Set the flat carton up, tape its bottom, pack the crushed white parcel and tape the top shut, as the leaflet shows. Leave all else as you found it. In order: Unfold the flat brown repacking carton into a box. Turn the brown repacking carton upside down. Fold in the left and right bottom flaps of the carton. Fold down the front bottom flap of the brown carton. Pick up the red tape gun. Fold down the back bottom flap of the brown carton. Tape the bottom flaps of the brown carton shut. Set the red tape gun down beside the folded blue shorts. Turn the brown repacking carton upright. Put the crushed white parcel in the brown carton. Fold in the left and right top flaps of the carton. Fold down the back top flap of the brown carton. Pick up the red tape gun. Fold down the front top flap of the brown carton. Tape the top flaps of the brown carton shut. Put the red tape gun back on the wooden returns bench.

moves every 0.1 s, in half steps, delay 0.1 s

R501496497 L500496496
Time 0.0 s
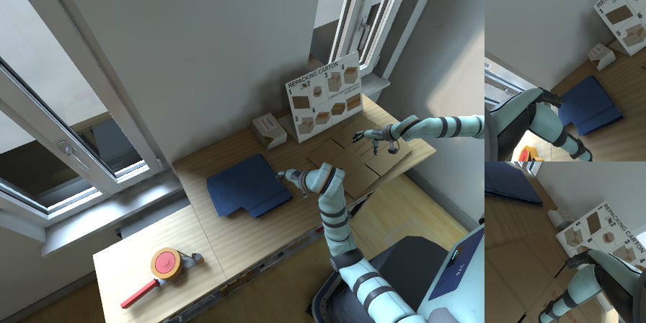C556 R614716402500600500429500570081t513490603i518589604m503590605e705667376 L530684341500600500571500430080t513510603i518411604m503411605e565699287

Le488500496
Le472502489
L499498498e463502486
Le465500487
hold
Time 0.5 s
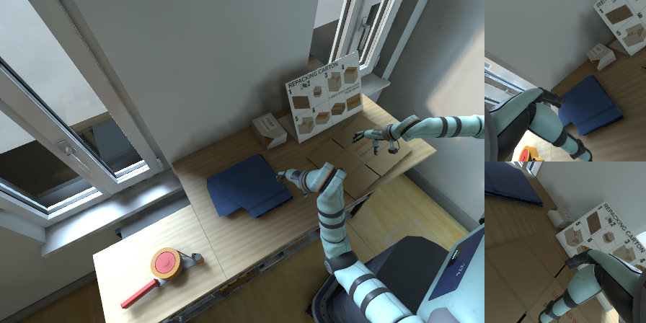C556 R614716402500600500429500570081t513490603i518589604m503590605e705667376 L529684341500600500571500430080t513510603i518411604m503411605e559700285

hold
hold
B501498498
B505491489
B512479474
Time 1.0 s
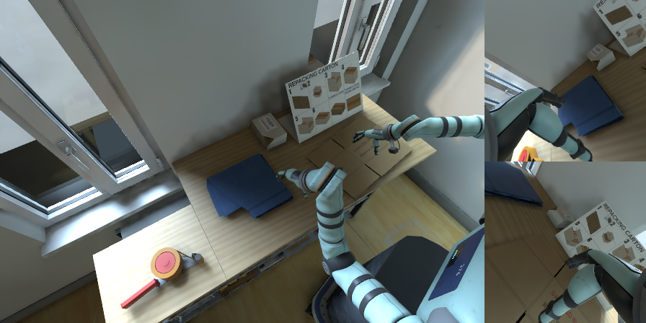C556 R615716402500600500429500571081t513490603i518589604m503590605e705667376 L530684342500600500571500429080t513510603i518411604m503411605e559699285

B518466460
B523456449
L510498511 B526451443
B526450442
B523454447
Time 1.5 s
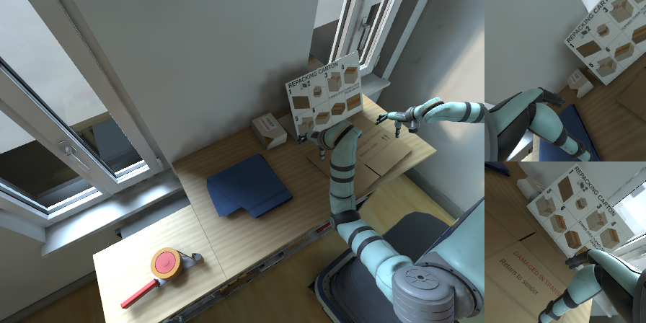C556 R649717428500600499443501582081t513490603i518589604m503590605e730667384 L554684383500600499557499418080t513510603i518411604m503411605e571699317

R498490488 B519462456
B514474469
B507488485
hold
hold
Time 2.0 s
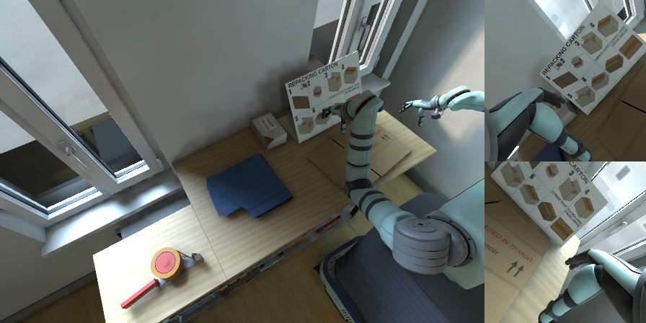C556 R675717440500600499453500588081t513490603i518589604m503590605e753667388 L576684407500600499547500412080t513510603i518411604m503411605e587700344

hold
hold
hold
hold
hold
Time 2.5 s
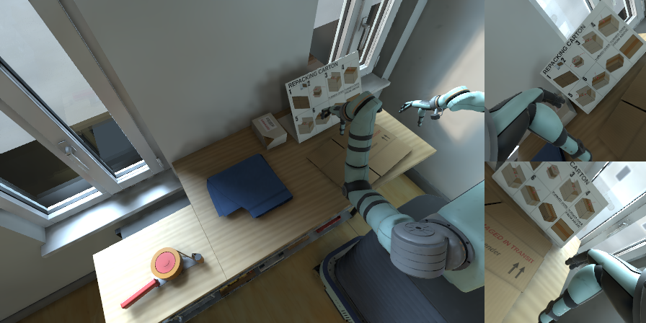C556 R674717440500600499453500588081t513490603i518589604m503590605e753667388 L575684406500600500547500412080t513510603i518411604m503411605e586699344

hold
hold
hold
hold
hold
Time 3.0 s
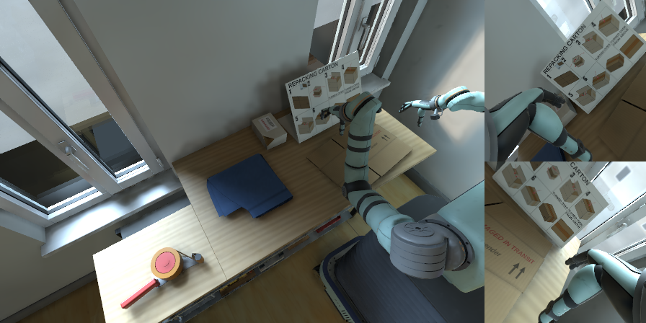C556 R674716440500600500453500588081t513490603i518589604m503590605e752667388 L575684406500600500547500412080t513510603i518411604m503411605e586700344

hold
hold
hold
Re497524497
Re495554491
Re491574486
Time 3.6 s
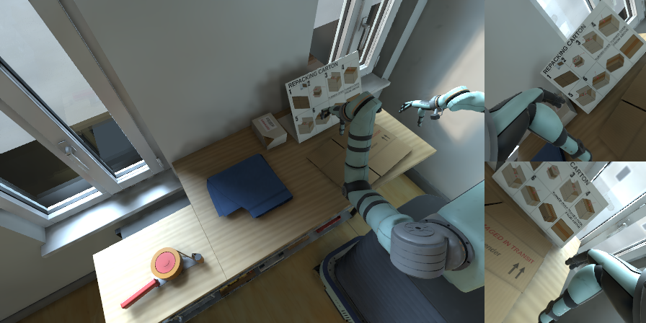C556 R674716440500600500453500588081t513490603i518589604m503590605e752669388 L575684406500600500547500412080t513510603i518411604m503411605e586699343

Re482580485
Re477576485
Re482550492
hold
hold
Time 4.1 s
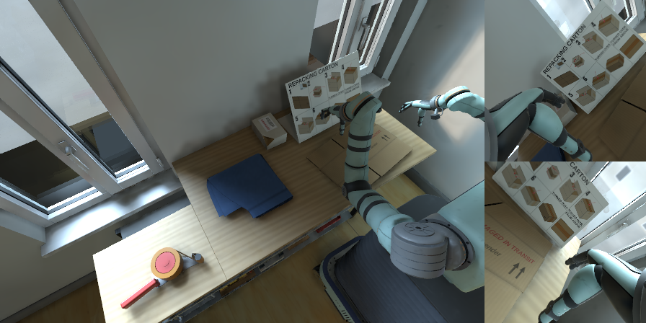C556 R674716440500600499453500588081t513490603i518589604m503590605e749686384 L575684406500600500547500412080t513510603i518411604m503411605e586700344

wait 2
Lt500501500i500498500
Lt500507497i500492496m500495498
Lt500513493i500486493m500489494
Lt499517489i500482487m500482488
Lt499514489i500485489m500487490
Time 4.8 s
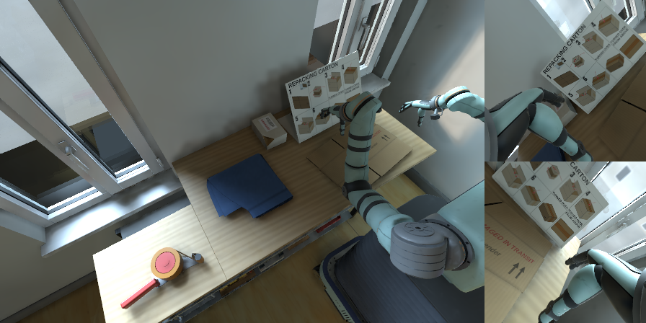C556 R674716440500600500453500588081t513490603i518589604m503590605e749687384 L575684406500600500547500412080t513516601i518406602m503406603e586700344

Lt499509492i500491492m500491493
Li500495495m500494495
Lt501502498
Li500501500m500500499
R499498498501496502500t500506501i500494501m500494500 L499500496t501495504i500508506m500508506
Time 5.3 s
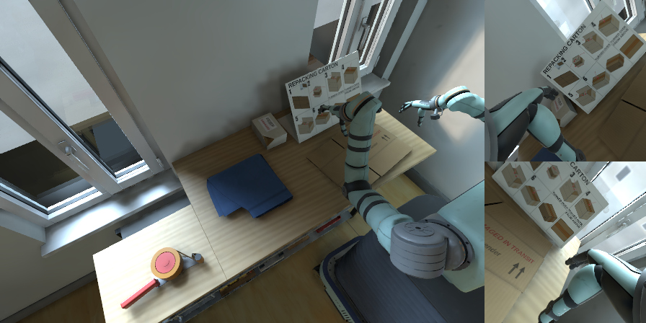C556 R674716440500600500453500588081t513490603i518589604m503590605e749687384 L575684406500600500547500412080t512531590i518390590m503390591e586700344

R497498499501492504500t500511501i500489501m500488500 L500504494500498500500t500490508i500511509m500512509
R497500499502482506500t500511501i500488501m500488500 L500512489t500489508i500511508m500511508e483512487
R496504500503472509500t500512500i500489500m500488500 L500522483500496500500t500492506i500512508m500512508e471520479
R492508501505464513500t500504500i500498500m500499500 L501534478500494500500t500495503i500513507m500511506e464528471
R488510502506456517500t500516500i500491500m500495500 L501544474502492499500t500496502i500512506m500511505e456534463
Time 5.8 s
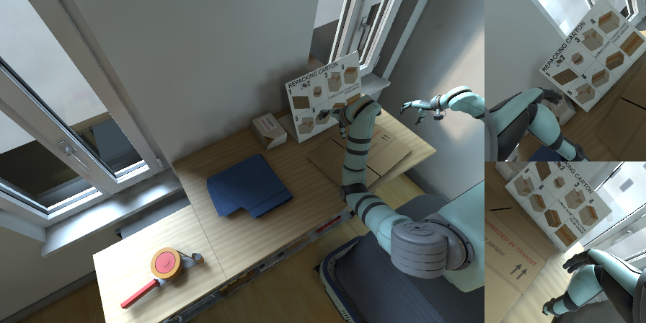C556 R673717440495600501441497581062t513502605i518576606m503577605e750688382 L575687404500600500549500413080t513521598i518403600m503403601e584702341

R487512505507454519500t500503500i500497500m500496500 L500554470500492500500t500495502i500513503m500512502e456536456
R486514507507454519500t500509500i500495500m500496500 L501560468499494498500t500494504i500510502m500511501e465538451
R484514508506454517500t501520496i500487498m500491499e474532503 L502564465499494498500t500493504i500505500m500511500e472538446
R484516508506452517500t500498500i500501500m500499500 L503566463500492500500t500492504i500504500m500505500e466534442
R484518508507452519500 L501568463500492500500t500488502m500504500e461528440
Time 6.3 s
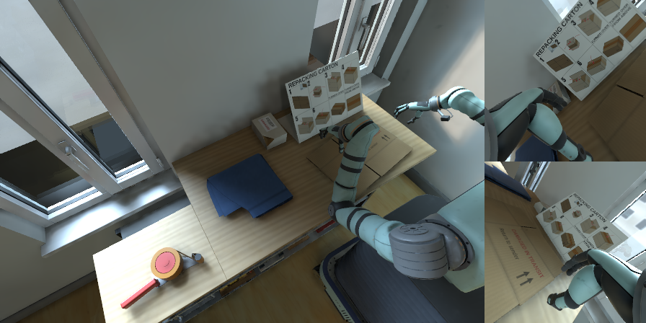C556 R668722443477597500413479545034t513520604i518564605m503569605e745697380 L575705396499600500556501417078t513512603i518420606m503422605e571714325

R482516509507452519500i500507500 L501570463499492498500t500489501i500504500e465526440
R482516509508452516500m500501500 L501568463499492498500t500494500
R482516509508454516500 L500564466499494498500t500496500
R483512506507454519500 L501560468499494498500t500496501i500502500m500502500
R485512506506452517500 L502554470500492500500t500489501i500506500m500504500
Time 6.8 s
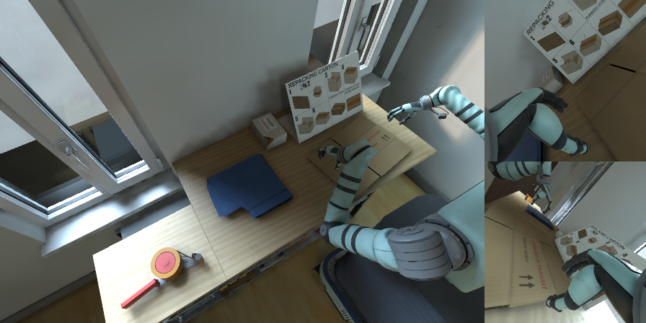C556 R664727445463593493407463506049t513509605i518570605m503571605e735701386 L576722388499600500561501421063t513500604i518424606m504424605e565720312

R488510507506456515500 L503546473500494500500t500498500i500501500m500501500e484508463
R489508504505462513500 L501536478502494499500t500493500i500504500m500502500
R492504503505472509500 L501524485t500504499i500497500m500498500
R496500501505482507500 L500514489500496500500i500497500m500498500
R499498498501490504500 L500506494
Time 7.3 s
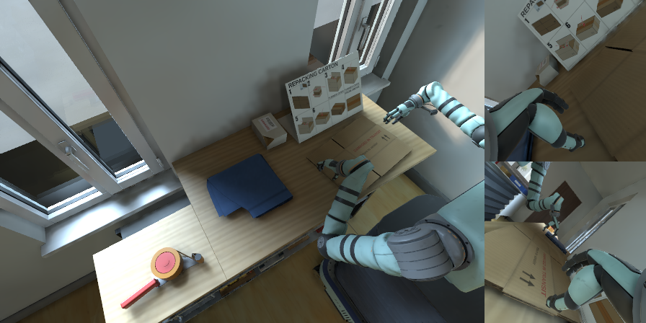C556 R660730447454587482418451470049t513509605i518570605m503571605e720698396 L576735382499600501565501424053t513493605i518428606m504427605e562723302

R499496496500496500500 Lt500502500
hold
hold
hold
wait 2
R500494496 L500494496
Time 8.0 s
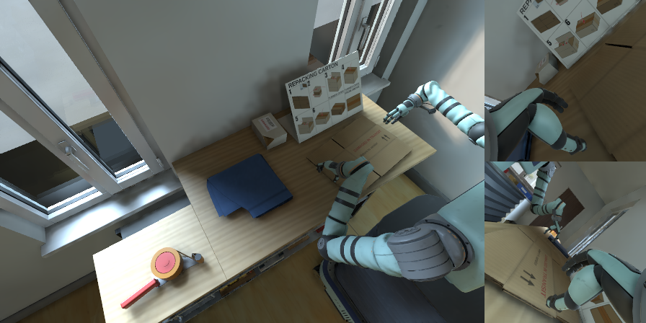C556 R660730447454587480421450466049t513509605i518570605m503571605e718698397 L576736381499600501566501425060t513497605i518425606m504425605e562723302

hold
hold
hold
R499502496 L499502498
R498508494 L499508498
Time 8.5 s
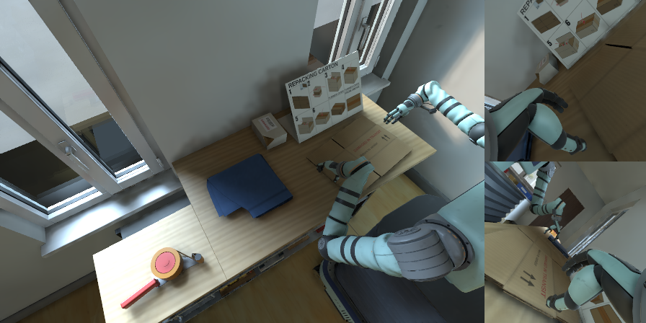C556 R660730447454587480420450466049t513509605i518570605m503571605e718698397 L577735381499600501566501425060t513497605i518425606m504425605e563723302

R498516494 L501516497
R498524494 L501522497
R495530493 L501526497
R495530491 L503528497
R495524493 L501522497
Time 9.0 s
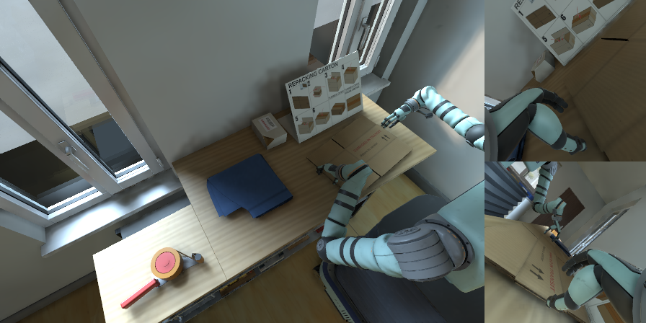C556 R659737446454586480421450466049t513509605i518570605m503571605e716700397 L577742381499600501566501425060t513497605i518425606m504425605e561723300

R497516492 L501514497e489496500
R495506491 L504506499
R493500492 L504500500
R493494492 L505498502
R490492491 L505498502
